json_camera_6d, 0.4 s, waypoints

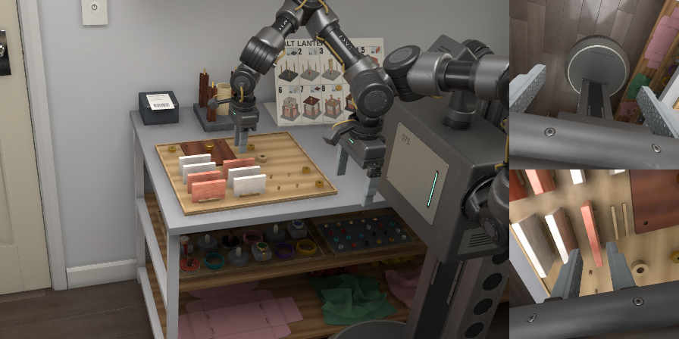R -42 -70 1774, -8 85 52, -34 -51 79, 30. L 206 32 1277, -8 85 52, -33 -51 79, 110. Base. Camera 982, 8 -85 -52
{"right": {"position": [-0.042, -0.070, 1.774], "rotation": [-0.936, 0.115, -0.332, -0.342, -0.515, 0.786], "gripper": 0.030}, "left": {"position": [0.206, 0.032, 1.277], "rotation": [-0.941, 0.109, -0.321, -0.330, -0.514, 0.792], "gripper": 0.110}, "base": [0.000, 0.000, 0.000]}

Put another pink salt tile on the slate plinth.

{"right": {"position": [-0.046, -0.022, 1.801], "rotation": [-0.936, 0.114, -0.333, -0.342, -0.514, 0.786], "gripper": 0.030}, "left": {"position": [0.206, 0.032, 1.276], "rotation": [-0.941, 0.109, -0.321, -0.330, -0.515, 0.791], "gripper": 0.110}, "base": [0.000, 0.000, 0.000]}
